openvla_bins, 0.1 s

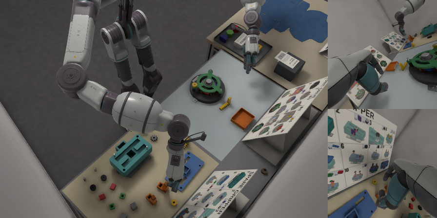R 47 289 1350, -4 56 83, -20 81 -55, 21, tips 24 29 133, 26 86 136, 9 54 92. L 431 -211 1699, -4 88 47, 0 -47 88, 18, tips 22 -31 153, 23 -85 155, 9 -54 92. Base. Camera 2249, 3 -56 -83

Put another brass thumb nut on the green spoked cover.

126 145 131 126 129 131 45 128 128 128 128 128 128 128 128 128 128 128 128 128 128 128 40 128 128 128 128 128 128 128 128 128 128 128 128
